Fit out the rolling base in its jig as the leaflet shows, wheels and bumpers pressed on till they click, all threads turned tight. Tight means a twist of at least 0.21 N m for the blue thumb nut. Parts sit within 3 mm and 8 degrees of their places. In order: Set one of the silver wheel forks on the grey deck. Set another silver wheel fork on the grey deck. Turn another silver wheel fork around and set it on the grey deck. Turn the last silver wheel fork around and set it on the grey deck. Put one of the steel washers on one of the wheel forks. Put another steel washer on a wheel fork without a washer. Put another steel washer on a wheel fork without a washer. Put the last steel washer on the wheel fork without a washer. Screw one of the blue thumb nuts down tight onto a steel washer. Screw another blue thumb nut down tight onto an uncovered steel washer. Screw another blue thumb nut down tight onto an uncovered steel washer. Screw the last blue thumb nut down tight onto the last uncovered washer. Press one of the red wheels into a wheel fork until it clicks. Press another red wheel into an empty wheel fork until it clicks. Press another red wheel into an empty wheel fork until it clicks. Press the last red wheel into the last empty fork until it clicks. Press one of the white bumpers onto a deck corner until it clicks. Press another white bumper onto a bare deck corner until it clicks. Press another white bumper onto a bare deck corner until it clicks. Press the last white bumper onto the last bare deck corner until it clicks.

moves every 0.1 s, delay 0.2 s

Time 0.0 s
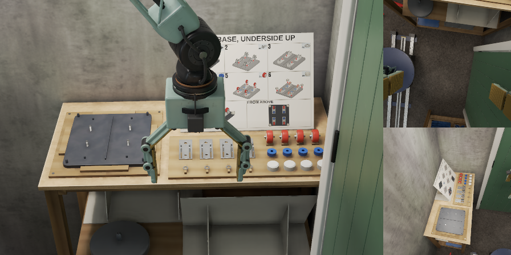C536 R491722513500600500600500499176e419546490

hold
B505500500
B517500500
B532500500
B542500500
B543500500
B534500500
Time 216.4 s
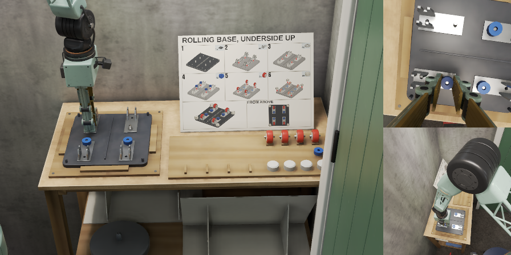C536 R410772644500600500490500400024e392580598

R500500500500541500500
R500500500500541500500
R500500500500541500500
R500500500500541500500
R500500500500541500500
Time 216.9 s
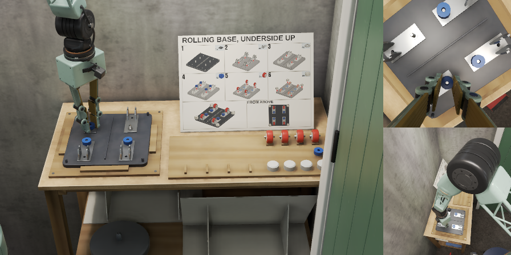C536 R410772644500600500425500434024e392580598

R500500500500541500500
R500500500500541500500
R500500500501531500500
R500500500501515500500
hold
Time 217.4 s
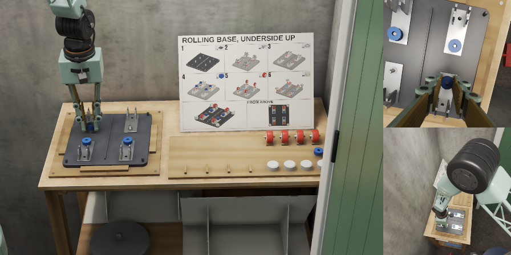C536 R410772644500600500400500503024e392580599

R500500500500500500500
hold
R500500500500499500510
hold
R500500500500500500500
hold
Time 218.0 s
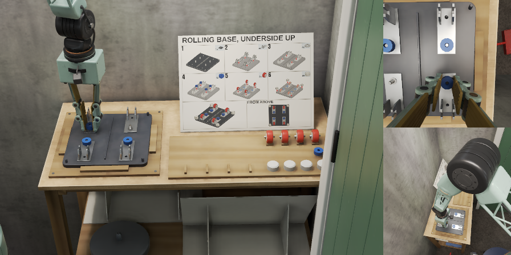C536 R410772644500600500401500516024e392580598

hold
R500500500500489500500
R500500500500473500500
R500500500500462500500
R500500500500459500500
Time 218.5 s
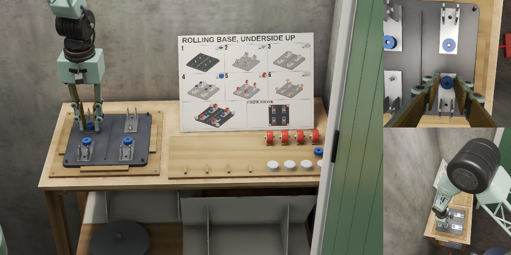C536 R410772644500600500400500506034e392580598

R500500500500459500500
R500500500500459500500
R500500500500459500500
R500500500500459500500
R500500500500459500500
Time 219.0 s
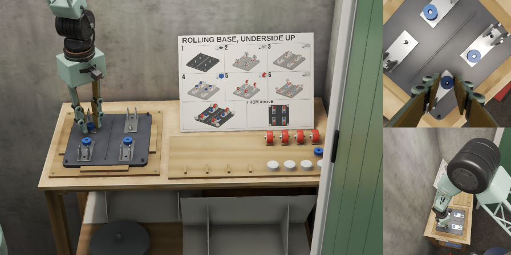C536 R410772644500600500423500436034e392580598

R500500500500459500500
R500500500500460500500
R500500500500460500500
R500500500500459500500
R500500500500459500500
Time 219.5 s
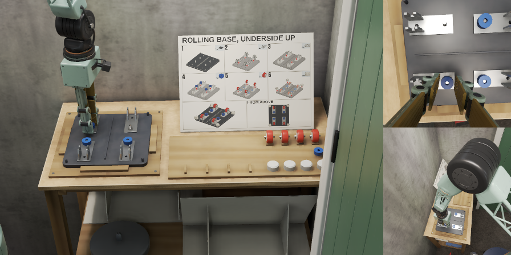C536 R410772644500600500480500402034e392580598

R500500500500459500500
R500500500500459500500
R500500500500459500500
R500500500500459500500
R500500500500459499500
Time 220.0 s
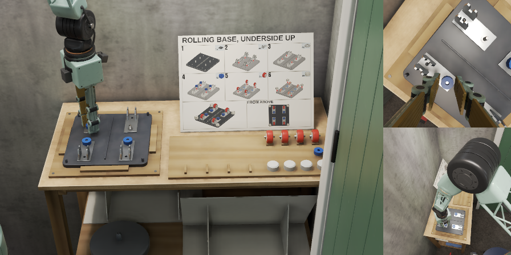C536 R410772644500600500553501415034e392580598

R500500500500459499500
R500500500500459500500
R500500500499459500500
R500500500500459500500
R500500500500459500500
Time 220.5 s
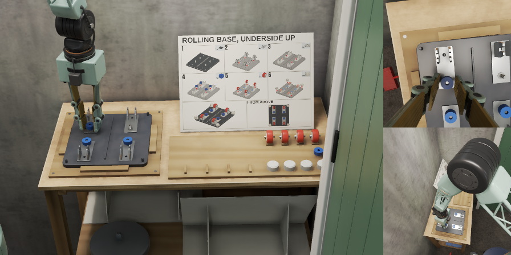C536 R410772644500600500598500482034e392580598

R501500500500459500500
R500500501500459500500
R500500500500459500500
R500500500500459500500
R500500500500460500500
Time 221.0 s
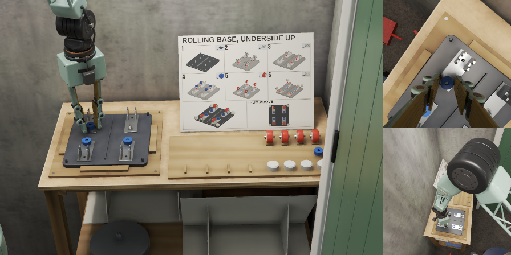C536 R410772644500600500584500554034e392580598

R500500500500460500500
R500500500500459500500
R500500500500459500500
R500500500500459500500
R500500500500459500500
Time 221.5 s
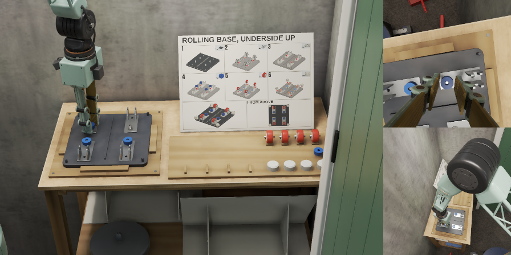C536 R410772644500600500524500597034e392580598

R500500500500459500500
R500500500500459500500
R500500500500464500500
R500500500500479500500
hold
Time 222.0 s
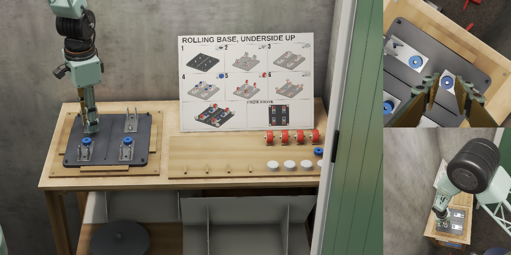C536 R410772644500600500452500587034e392580598

hold
R500500500500501500480
hold
hold
hold
hold
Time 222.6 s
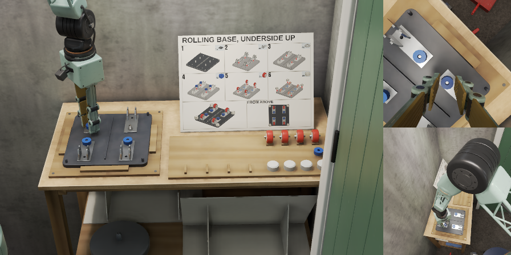C536 R410772644500600500442500581034e392580598

hold
R500500500500505500500
R500500500500520500500
R500500500500534500500
R500500500500541500500
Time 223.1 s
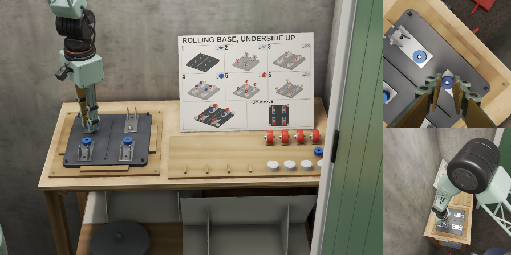C536 R410772644500600500444500583024e392580598

R500500500500541500500
R500500500500541500500
R500500500500542500500
R500500500500542500500
R500500500500541500500
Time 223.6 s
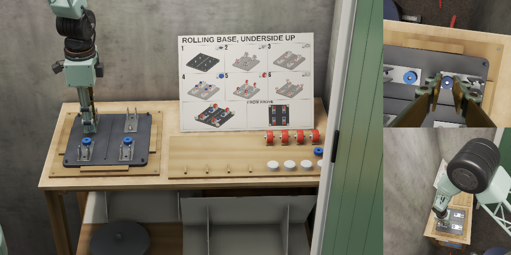C536 R410772644500600500510500600024e392580598

R500500500500541500500
R500500500500541500500
R500500500500541500500
R500500500500541500500
R500500501500541500500
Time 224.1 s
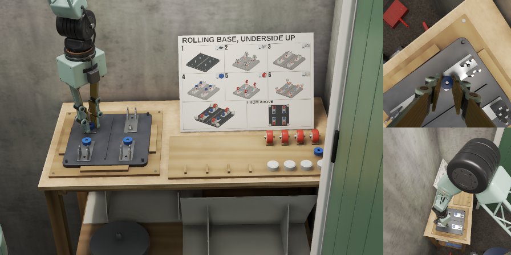C536 R410772644500600500571500571024e392580598

R500500501500541500500
R500500501500542500500
R500500500500542500500
R500500500500541500500
R500500500500541500500
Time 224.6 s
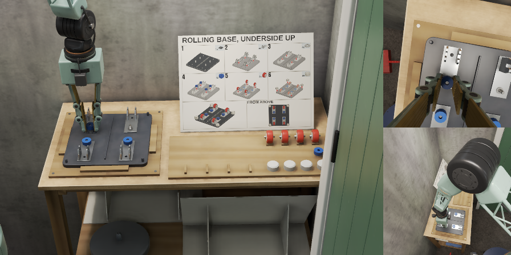C536 R410772644500600500600500495024e392580598

R500500501500541500500
R500500501500541500500
R500500500500541500500
R500500500500541500500
R500500500500542500500
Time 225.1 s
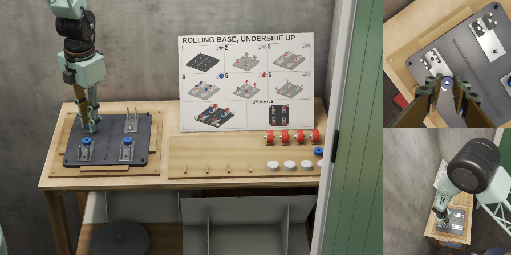C536 R410772644500600500569500428024e392580598

R500500500500542500500
R500500500500541500500
R500500500500541500500
R500500500500541500500
R500500500500542500500
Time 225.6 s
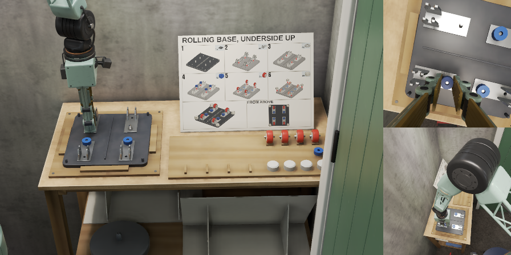C536 R409772644500600500508500400024e392580598

R500500500500541500500
R500500500500541500500
R500500500500541500500
R500500500500538500500
R500500500500533500500
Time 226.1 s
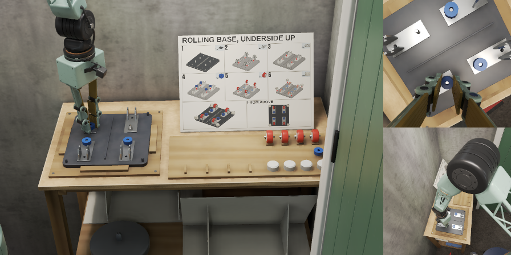C536 R410772644500600500432500427024e392580599

R500500500500531500500
R500500500500530500500
R500500500500520500500
hold
hold
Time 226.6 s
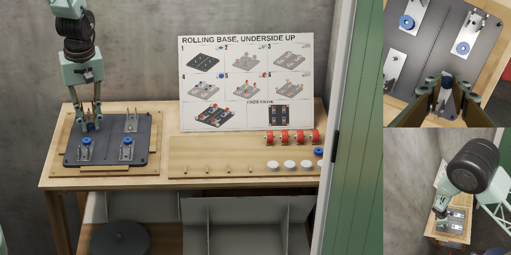C536 R410772644500600500402500478024e392580599

hold
R500500500500502500512
hold
hold
hold
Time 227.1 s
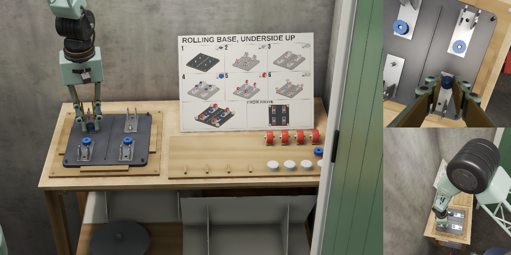C536 R410772644500600500401500484028e392580599

hold
hold
R501485500500499500500
R505471499500498500500
R521467495500495500500
R539477492500493500500
